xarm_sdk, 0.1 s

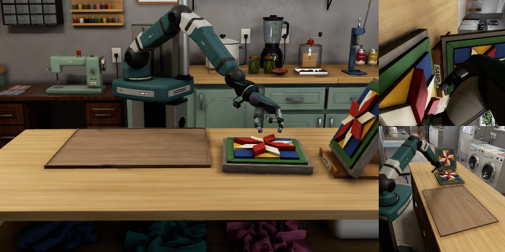R 267 727 88, 62 35 -70, -48 88 1, 32, tips 15 14 124, 15 79 125, 6 44 74. Base. Camera 1630 1239 506, -82 -50 -27, -52 85 -1
arm.set_servo_cartesian([267.4, 727.4, 87.8, 179.1, 45.6, -151.7])
arm.set_gripper_position(283)
arm.move_thumb(15.0, 14.3, 124.4)
arm.move_index(14.9, 79.0, 125.3)
arm.move_middle(6.4, 43.7, 73.9)
base.move(0.0, 0.0, 0.0)

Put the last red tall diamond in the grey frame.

arm.set_servo_cartesian([267.5, 727.6, 90.2, 179.1, 45.5, -151.7])
arm.set_gripper_position(310)
arm.move_thumb(15.0, 8.4, 124.4)
arm.move_index(14.9, 85.1, 125.3)
arm.move_middle(6.4, 43.8, 73.2)
